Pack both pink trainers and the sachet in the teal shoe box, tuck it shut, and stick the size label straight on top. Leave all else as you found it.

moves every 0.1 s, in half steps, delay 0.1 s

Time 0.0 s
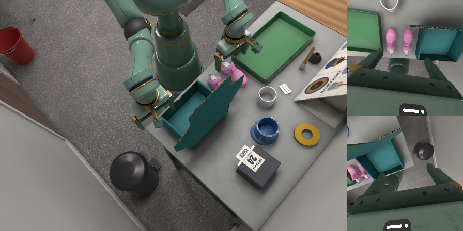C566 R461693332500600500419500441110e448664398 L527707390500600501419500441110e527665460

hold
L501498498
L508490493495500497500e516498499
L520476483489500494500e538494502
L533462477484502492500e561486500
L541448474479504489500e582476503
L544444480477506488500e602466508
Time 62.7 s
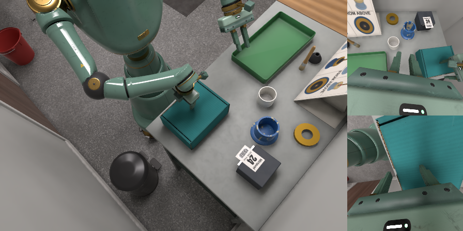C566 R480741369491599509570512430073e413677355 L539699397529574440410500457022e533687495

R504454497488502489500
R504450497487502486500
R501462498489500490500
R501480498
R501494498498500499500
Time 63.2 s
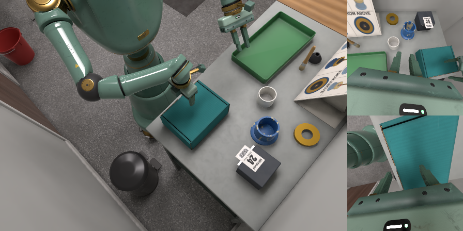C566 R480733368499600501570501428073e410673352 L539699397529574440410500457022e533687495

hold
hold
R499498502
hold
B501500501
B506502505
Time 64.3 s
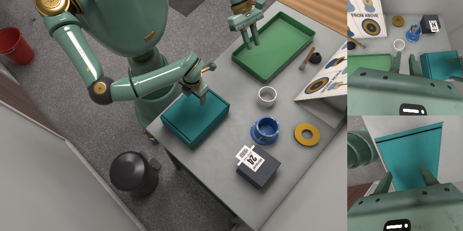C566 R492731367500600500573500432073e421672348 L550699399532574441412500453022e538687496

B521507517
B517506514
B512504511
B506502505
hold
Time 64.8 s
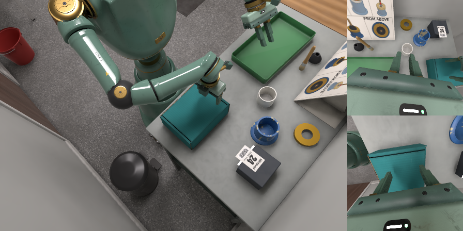C566 R506731367500600500577500436073e436672343 L561699401535574443415500448022e545687498

hold
hold
hold
hold
hold
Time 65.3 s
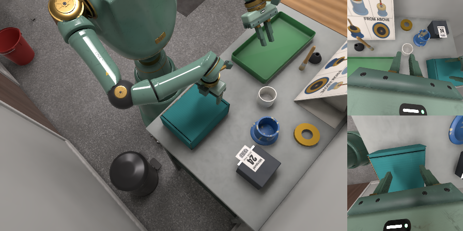C566 R506731367500600500577500436073e437672343 L561699401535574443415500448022e545687498

R511498470489500487476
R528498438476502472500
R539500412467502460500
R544502399461502454500
R544502394457504453500
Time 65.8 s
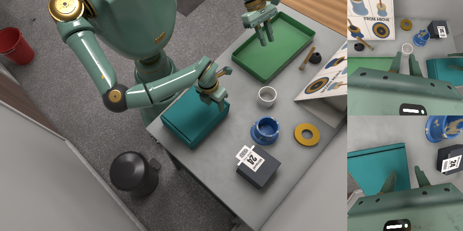C566 R512731353521596482573472438049e432674341 L561699401535574443415500448022e545687498

R544504394456504450500
R544508394456502450500
R541510400457502453500
R531508424466502462500
R519506451478500473500
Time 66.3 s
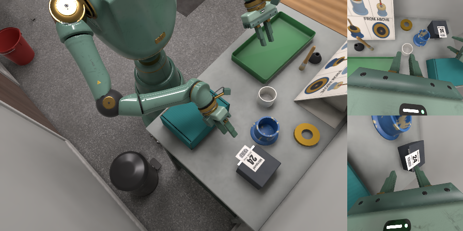C566 R524734326555567449550426455049e424681341 L561699401535574443415500448022e545687498

R509504475488500485500
hold
hold
R510508489
R520518479
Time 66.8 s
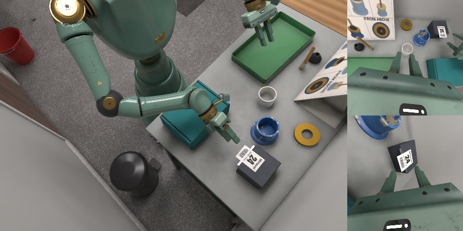C566 R526734321561557445542418461049e423684342 L561699401535574443415500448022e545687498

R526522473
R526522473
R526522475
R525522475500498500500
R521518477
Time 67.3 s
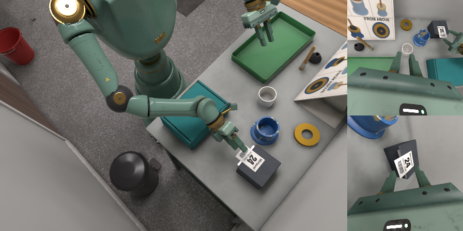C566 R533741314561557445542418461049e430684346 L561699401535574443415500448022e545687498

R518514482
R509508491
hold
hold
hold
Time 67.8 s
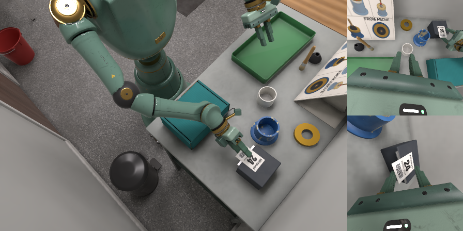C566 R536743311561557445543418462049e436684349 L561699401535574443415500448022e545687498

R499498502500500500460
R499498502498500499460
R499498502498500499460
R505496496500500500483
hold
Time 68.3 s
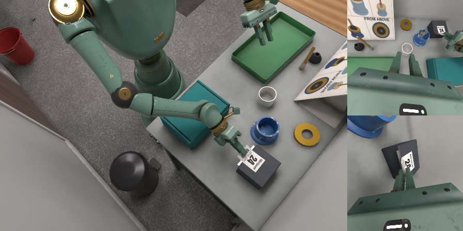C566 R535743312561557445542418462000e435685349 L560698401535574443415500448022e545687498

R501500498500500500500
hold
hold
hold
hold
